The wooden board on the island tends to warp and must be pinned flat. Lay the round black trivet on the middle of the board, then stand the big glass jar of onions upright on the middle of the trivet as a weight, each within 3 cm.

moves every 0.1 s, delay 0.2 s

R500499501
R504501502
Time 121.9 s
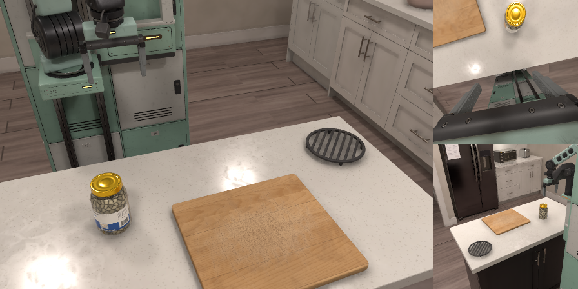C536 R442601457500600500405500468110e394500513

R511503503
R523508505500501499500
R536511508500502497500
R547515509499503494500
R555517511499505491500
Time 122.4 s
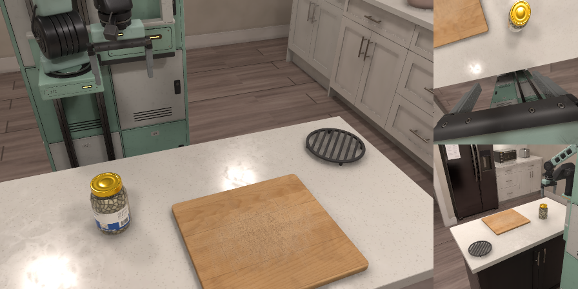C536 R448603458501600500405501468110e396500511

R559519511499507488500
R561518512499508485500
R562518511498509483500
R562518511498510483500
R562518511498510483500
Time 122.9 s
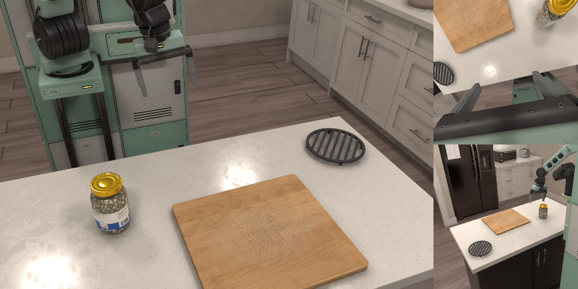C536 R475611463518598498404517478110e407502502

R562517511499509483500
R562517511499509483500
R562517511498509483500
R562517511498510483500
R562517510498510483500
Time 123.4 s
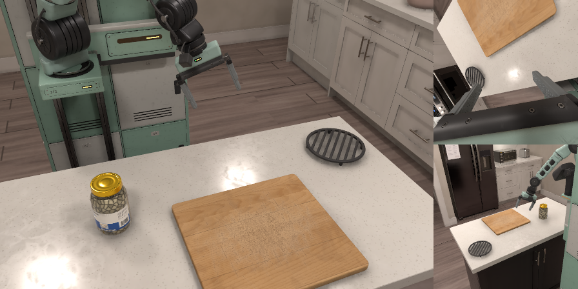C536 R504620467542590491409541492110e421506495

R561517509498510483500
R561516510498509483500
R560516510498509483500
R560516509498510483500
R559516509498510483500
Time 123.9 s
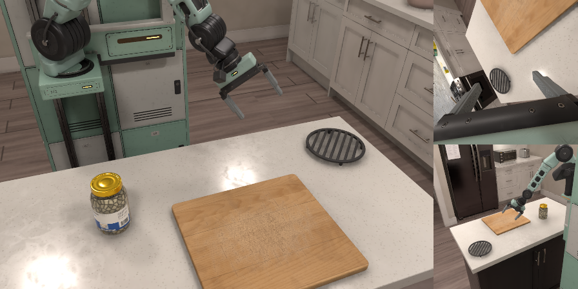C536 R533629472562576481423564504110e442516496

R559515509498510483500
R559515509498509483500
R559516509498509483500
R558516509498509483500
R558517510498510484500
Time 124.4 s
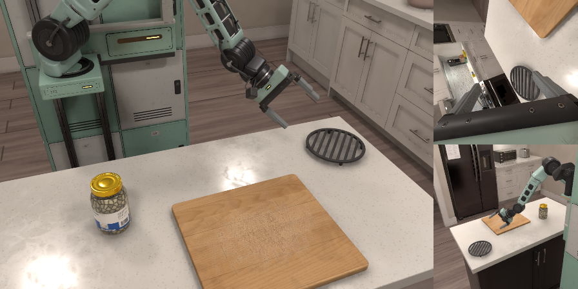C536 R562637476576557468444582512110e464533502

R557517509498509485500e534558523
R557518510498507487500
R552518509498505490500
R544518508499503494500
R530516505
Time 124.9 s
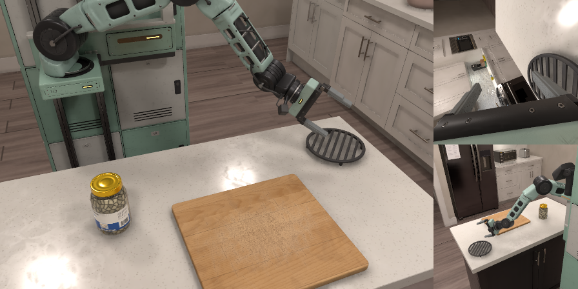C536 R589645480582538456466593517110e481559511

R517514503
R508509502
hold
hold
R499499500
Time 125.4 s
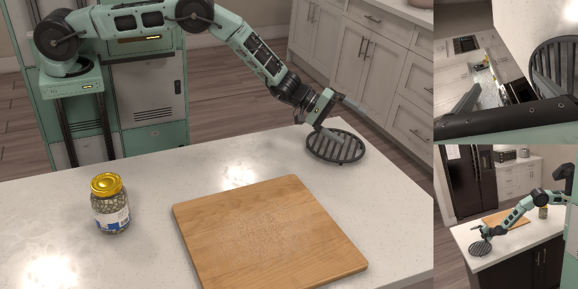C536 R600653482582535455470594517110e486578514

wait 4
R499498501
hold
hold
hold
R500503501
R500508501
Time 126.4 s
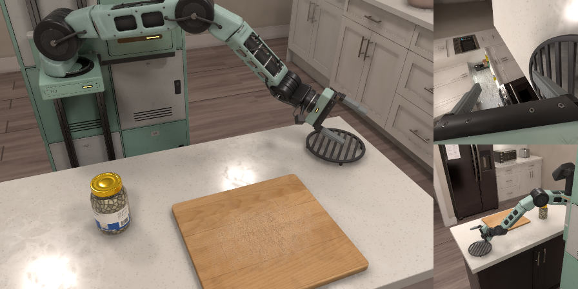C536 R600652482582535455470594517110e486578514

R500513501
R500515501
R500514501
R499511502
R495506503
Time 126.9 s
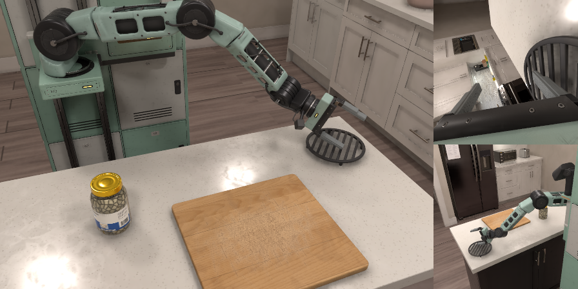C536 R601657482582534455470594517110e487582513

R488504506
R477504510
R468504513e496476510
R459504516
R451504520
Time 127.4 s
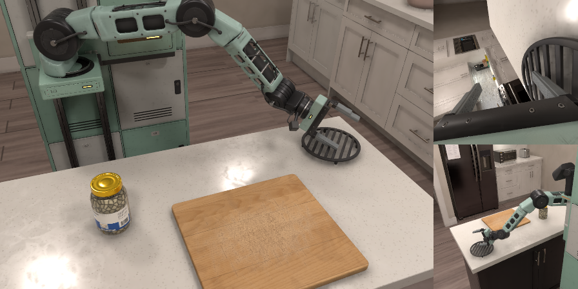C536 R596659485583533454471594516108e487581514

R447504522
R448504521
R453504518
R460504516
R470504512
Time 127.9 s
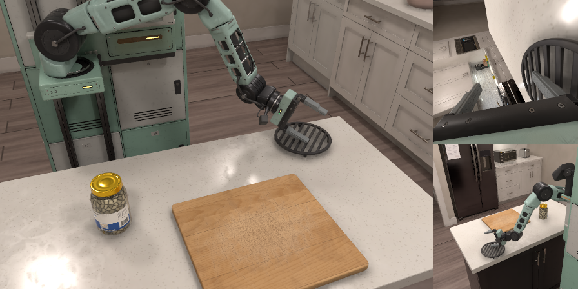C536 R574659493583533455471594516108e483567519

R479504509
R487504505
hold
hold
hold
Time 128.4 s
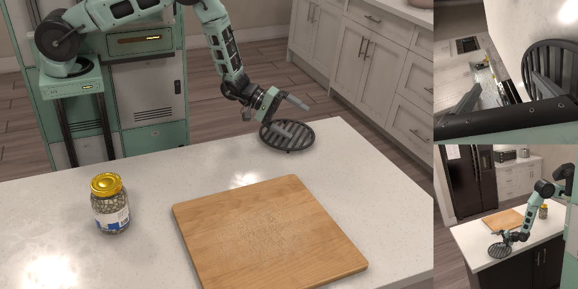C536 R564659497583533454471594516108e481561521

R497499502
R496494503501501502460e497492505
R494494509
R493494516500502500500
R488498527500507500500
R484498536500513501500
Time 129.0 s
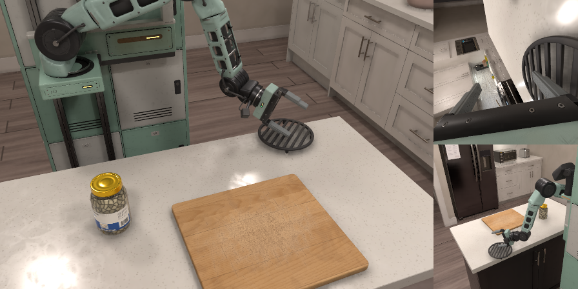C536 R563657499582534454470594517110e480559523

R480498543501517501500
R479499544501519501500
R479499544501519501500
R480500543501519501500
R482504535500516501500e502518516
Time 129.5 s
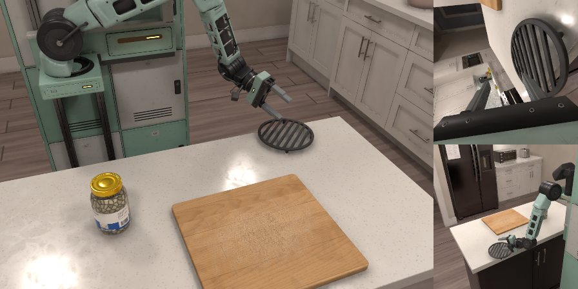C536 R555657517569536437474593524068e478560536

R486512526500514501500e505524510
R491525513500512501500
R495535506501511500500
R498535500500507500500
R500526499
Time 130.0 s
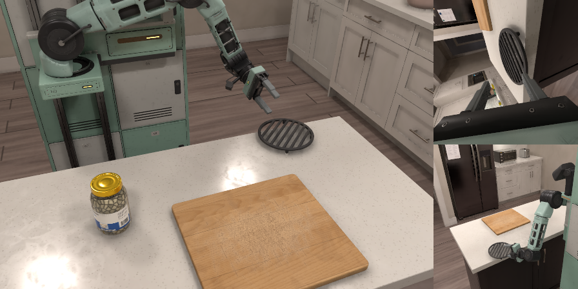C536 R548663530551537422479593531068e479569544

R500514500
hold
hold
hold
R502499496495500497500
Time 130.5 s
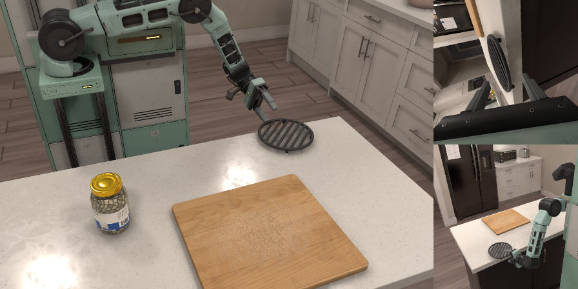C536 R548672530548537420481593532068e482581546

R504498492490500494500
R506499490486500491500
R506498490484500490460
R505499490485500491460
R505498491488500493460
R503499494
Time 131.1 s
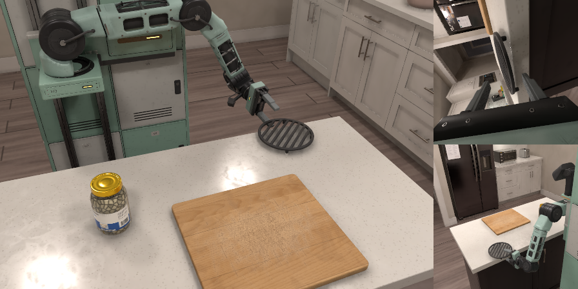C536 R550672527550519416490598517068e481589550

hold
R500499500500499499460
R500499500500500499472
R500498500500500500500
hold
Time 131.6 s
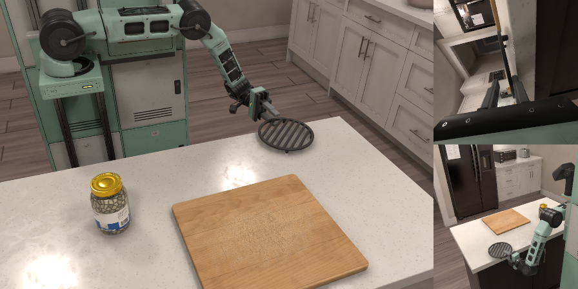C536 R551672524551507414496600506028e481596551

R499497500
R500494500
R500488498
R502481494
R504473486498500499500
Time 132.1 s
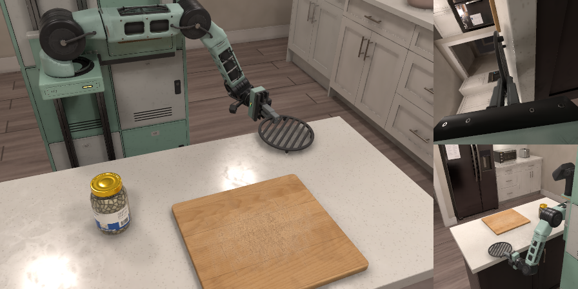C536 R552671524551509415496600507007e481595551

R507468479
R507471478497500499500
R506479482
R503488490
R500494496498501498500
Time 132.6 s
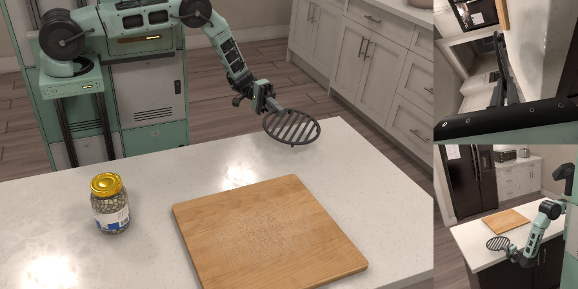C536 R554660517551509415496600507007e482584546

hold
R499498501498500499500
hold
hold
R497498493e499498501
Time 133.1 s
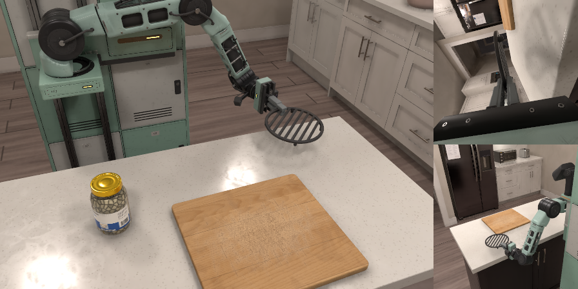C536 R555658514551507414496600506007e482582545

R494497484e500494496
R489496469e500486489
R485495458499499500500e502481480
R482494448500498501500e501475476
R480494444501498502500e501475473
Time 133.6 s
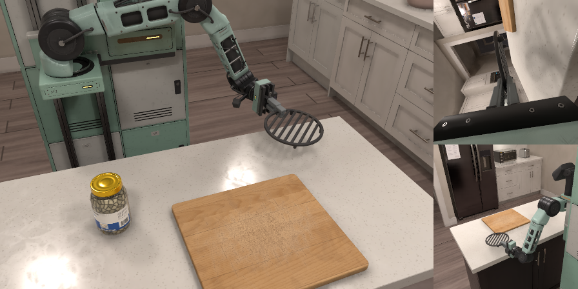C536 R553658509552508415496600507007e482580543

R479494440501498502500e500476471
R479494440501498502500e499477469
R479494440501498502500e499481468
R479494441501498502500e498482468
R479494441501497503500e497484466
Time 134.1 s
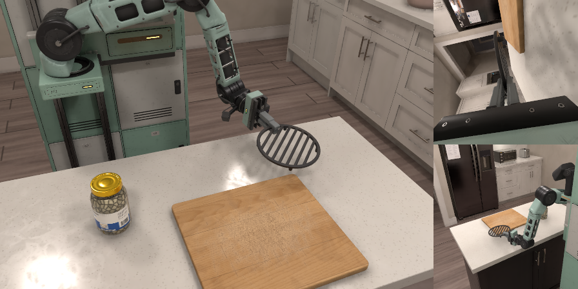C536 R544656482555513418492599510007e483568529

R479494441501497503500e496486465
R479494441501497502500e495487464
R478495440501498502500e495490464
R478495441501498502500e493490461
R479496442500498502500e492493460
